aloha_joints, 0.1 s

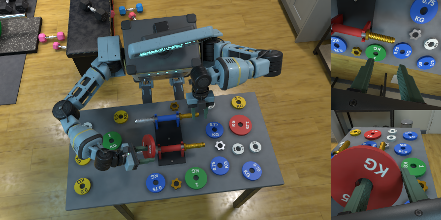R joints 111 45 -78 86 -36 65 -82, 548 -108 992, -15 90 -41, 96 23 15, 51. L joints 154 37 -91 120 -76 91 -97, 433 128 1083, 32 0 -95, 1 100 1, 40. Torso joints 360. Base. Camera 983 -60 2151, -49 3 -87, 12 99 -2
[2.684, 0.649, -1.581, 2.101, -1.320, 1.596, -1.696, 0.37, 1.938, 0.794, -1.362, 1.507, -0.636, 1.131, -1.424, 0.46, 0.360, 0.000, 0.000, 0.000]

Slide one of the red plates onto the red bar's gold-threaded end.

[2.691, 0.644, -1.579, 2.125, -1.347, 1.580, -1.665, 0.37, 1.871, 0.784, -1.335, 1.588, -0.542, 0.962, -1.393, 0.37, 0.359, 0.000, 0.000, 0.000]
